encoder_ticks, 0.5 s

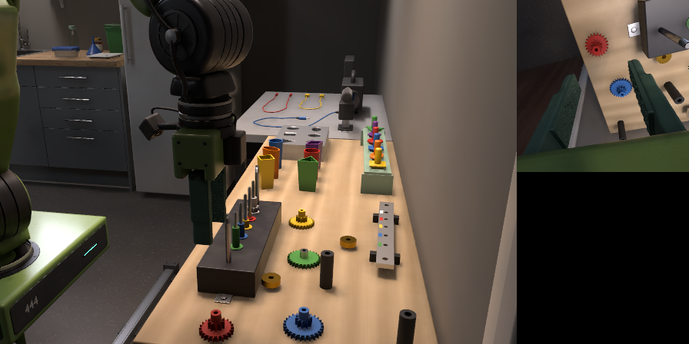R joints 19 13 130 0 37 -19, 548 -167 146, 0 0 -100, 0 100 0, 54. Torso joints 544. Base. Camera 718 -715 426, -18 93 -33, 98 19 0
2262,2195,3525,2049,2470,1834,54,544,0,0,2048

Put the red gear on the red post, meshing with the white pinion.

2262,2195,3525,2049,2470,1833,54,544,0,-16,2048
